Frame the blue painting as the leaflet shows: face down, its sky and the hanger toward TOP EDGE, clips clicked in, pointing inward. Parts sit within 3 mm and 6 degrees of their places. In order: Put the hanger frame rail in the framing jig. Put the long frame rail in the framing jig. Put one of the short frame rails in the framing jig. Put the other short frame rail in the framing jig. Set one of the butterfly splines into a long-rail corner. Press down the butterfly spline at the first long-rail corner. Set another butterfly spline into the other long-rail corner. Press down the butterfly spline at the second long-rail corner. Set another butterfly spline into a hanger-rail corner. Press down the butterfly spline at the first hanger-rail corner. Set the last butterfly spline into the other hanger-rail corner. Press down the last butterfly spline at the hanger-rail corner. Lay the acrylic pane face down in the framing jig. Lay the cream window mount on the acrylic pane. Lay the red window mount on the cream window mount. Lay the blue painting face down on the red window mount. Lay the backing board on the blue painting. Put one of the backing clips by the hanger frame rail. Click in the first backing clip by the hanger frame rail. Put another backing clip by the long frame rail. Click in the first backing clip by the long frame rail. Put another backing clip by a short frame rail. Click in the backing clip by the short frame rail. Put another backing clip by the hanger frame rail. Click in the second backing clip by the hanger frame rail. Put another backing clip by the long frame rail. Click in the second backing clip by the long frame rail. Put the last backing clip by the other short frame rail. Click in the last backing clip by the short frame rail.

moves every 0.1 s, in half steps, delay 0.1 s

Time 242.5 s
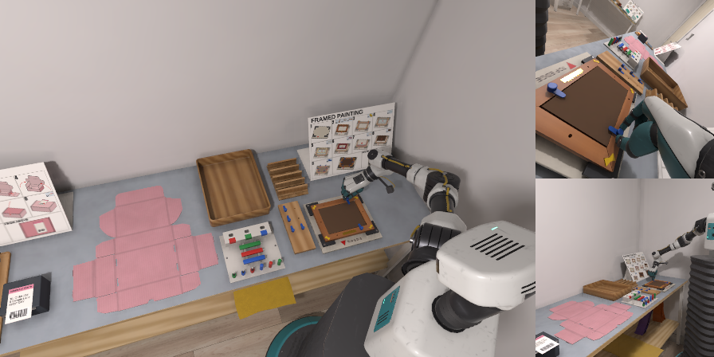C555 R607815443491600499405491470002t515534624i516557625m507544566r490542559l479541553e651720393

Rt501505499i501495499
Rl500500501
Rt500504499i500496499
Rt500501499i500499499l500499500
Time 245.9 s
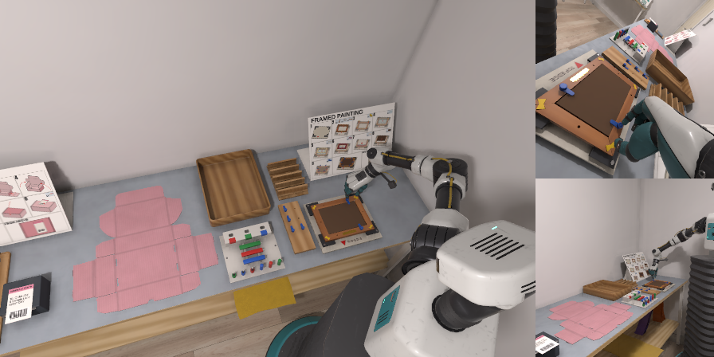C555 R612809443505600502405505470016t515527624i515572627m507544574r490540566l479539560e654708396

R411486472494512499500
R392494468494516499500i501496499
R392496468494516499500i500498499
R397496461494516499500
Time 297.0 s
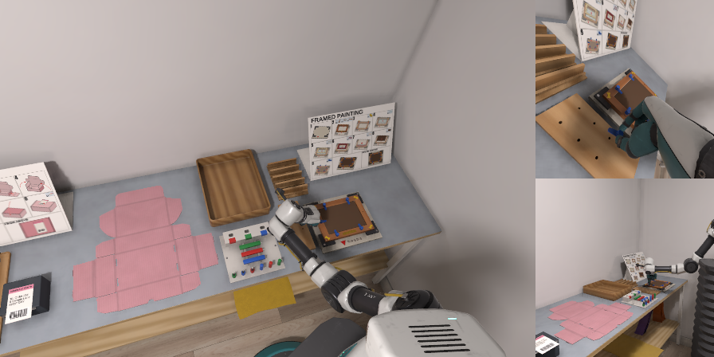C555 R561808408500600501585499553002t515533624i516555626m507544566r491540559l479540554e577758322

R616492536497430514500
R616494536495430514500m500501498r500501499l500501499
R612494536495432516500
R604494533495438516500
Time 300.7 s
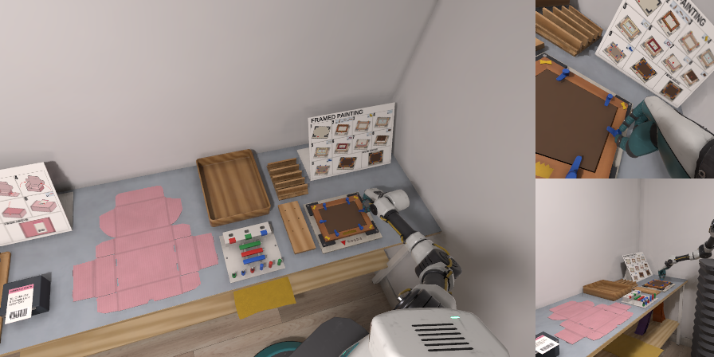C555 R624813429498600496480503598001t517534624i516556625m507544566r490542560l478541554e639737333

Rt500508497i502491497m500501498r500501498l500501498
R496504496504500498500t500503499i501495498l500501499
R498508498t500502499i501495498m499500500r500500501l501500500
R498510498t500503500i501495499m500499501
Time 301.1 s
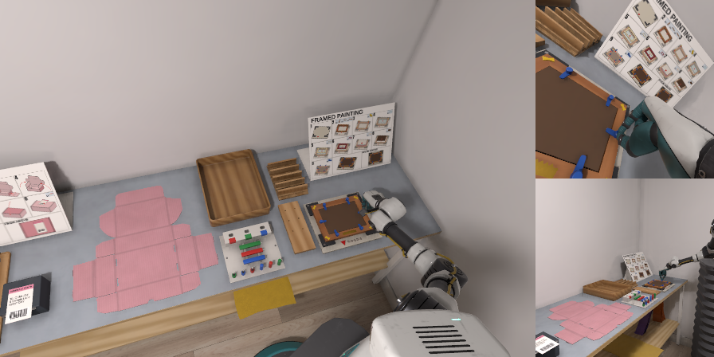C555 R624813428502600506480494598000t516539622i517551624m507545565r490543558l478541552e643739327

Rt500504499i501494498r500499500
Rt501506499i501493498m500500499r500500499l500500499
Rt501507498i501492497m500501498r500501498l500501499
R498510496498500500500
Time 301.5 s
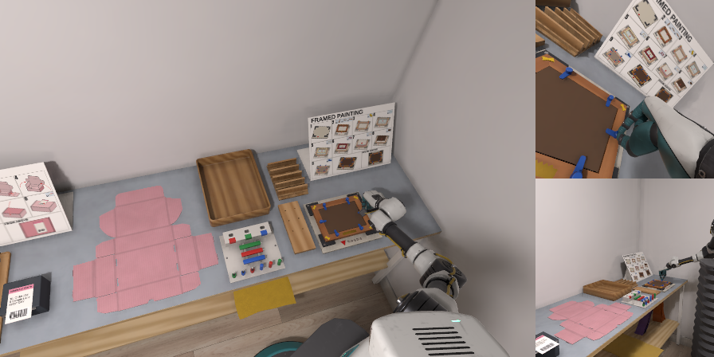C555 R623813429502600507480494598000t515538623i517550624m506544565r490542558l478541552e642739327

hold
hold
R498506496
R498502494
R498500494
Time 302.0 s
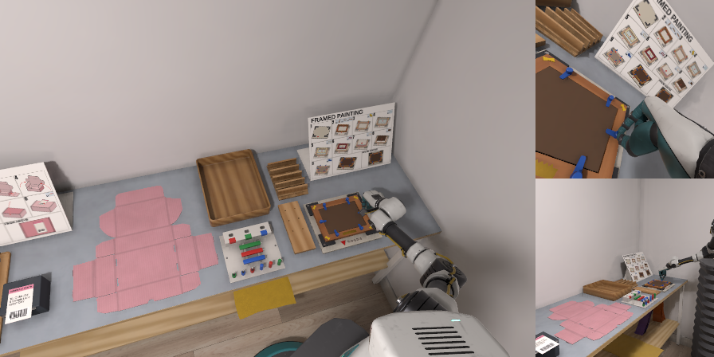C555 R623813428503600506480494598000t515539623i517550624m506545564r490543557l478542552e642739327

R496500494m500500499r499500499l500500499
hold
R498500496t500500502i500501501m500499511r500497509l501497508
hold
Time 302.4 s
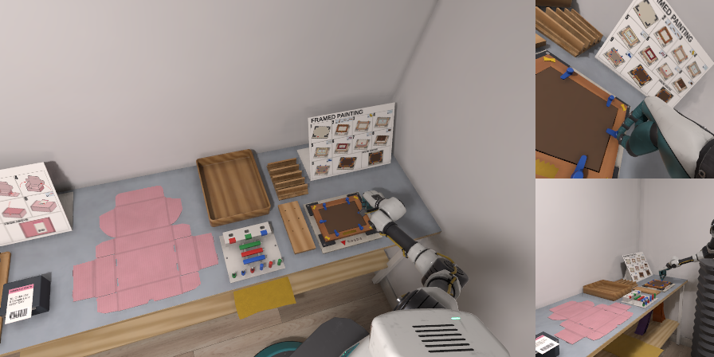C555 R623813428503600506480495598000t515539623i517550624m507545563r490543556l478542551e643738327

Rt500501502
Rt500504500
Rt501503499i501496499
Rt501508497i501491497m500500498r500501499l500501499
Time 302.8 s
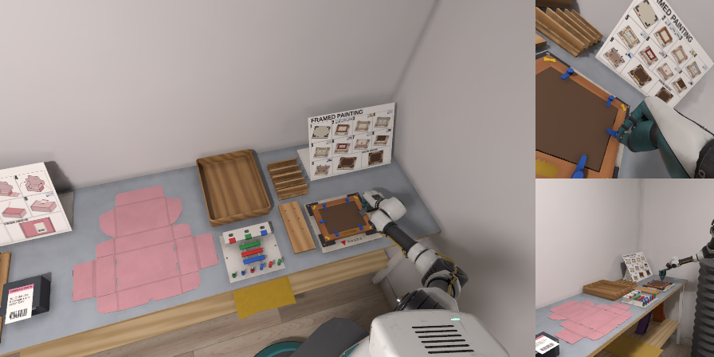C555 R623813428502600506480495598000t514539625i517552626m506544574r490540566l479539559e643738327

Rt502512496i502487495m500500497r500500497l500500497
R502498500494500504500l501500497
R506490504479502511500t502512496m500500497r500500497l501500497
R507484510467502516500m500500497r500500497l501501497
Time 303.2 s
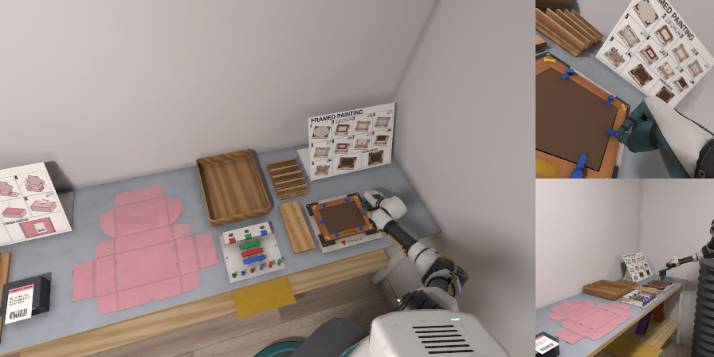C555 R624813428500600502480498598000t514541624i517550625m507544572r490540563l479539557e643738328

R502482510467500518500m500500497
R498484506475498515500m500500497r500500497l500500498
R496490500484498509500m500500497r500501497l500500498
Rm500500497l500500498
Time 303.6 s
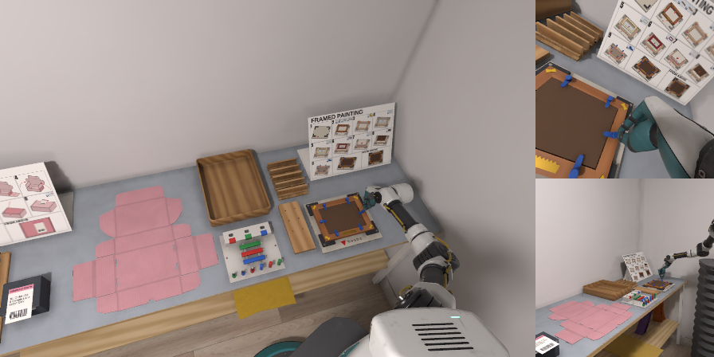C555 R624810430489598482480515597000t514541624i517550625m507544568r490540560l479540554e638734338

Rm500500497r500501498l500501498
Rm500500497
R500488494508502496500t501508497i501491497m500500499
R498478492521506489500t501498499i500503500m500499504r500500503l501499502
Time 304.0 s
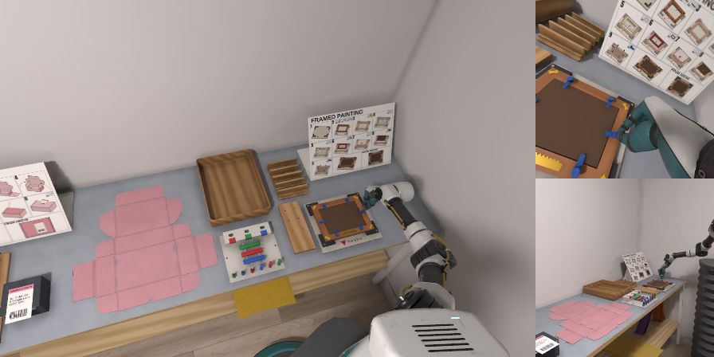C555 R624810429488597480479517596000t514541624i517550625m507544564r490541557l479540552e636733339

R495470486529510485500t501488500i499513500m500501507r500499504l500499506
R491478484531508489500t501486500i498518501m500501508r500499508l500499505
R491492488529506489500i498518501m500500506
R490502492518506493500i499508499m500500502r499501503l500500502
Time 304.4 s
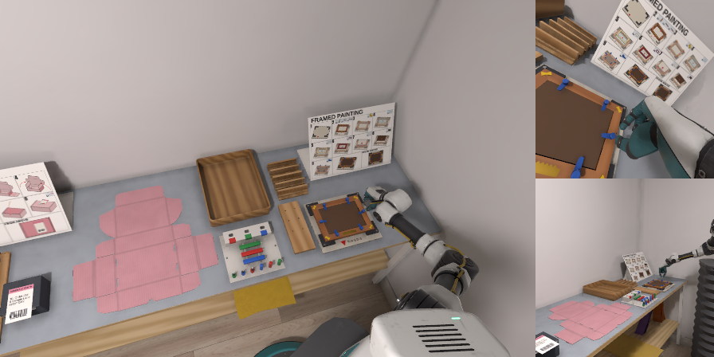C555 R624806428496600500485499599009t515530624i516563626m507545572r491540563l479539557e648731330

R494508496508504496500t500498500i500501499m500499501r500500502
R496506498i500499499m500500501r500500501l500500502
R498502500502500500500
Rt500501500
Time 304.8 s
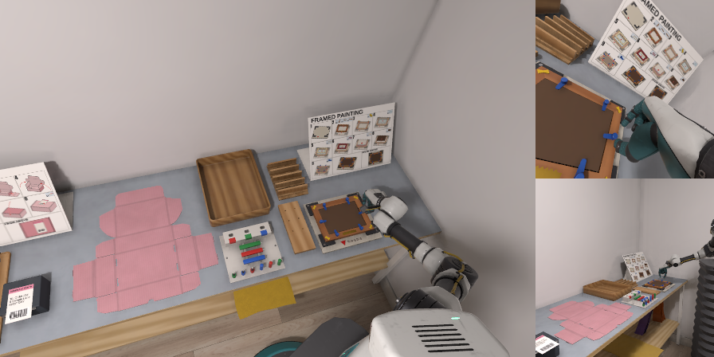C555 R623808427499600506487493599015t515526624i515567625m507544574r490540566l478539559e648734326

hold
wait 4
R500498498
hold
hold
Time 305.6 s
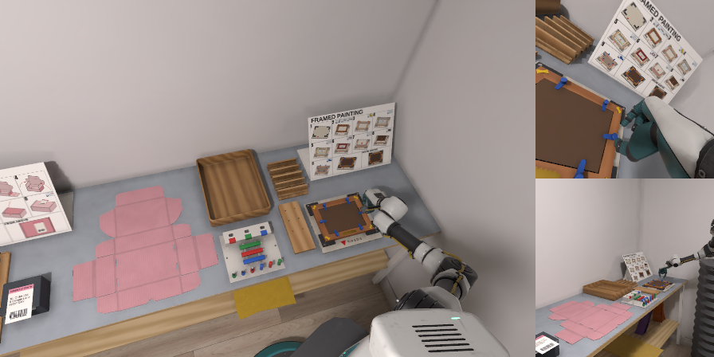C555 R623808428499600507487493599014t515527624i515567625m507544574r490540566l478539559e647734326

R498512500
R500526500
R498528498500502500500
R498520498
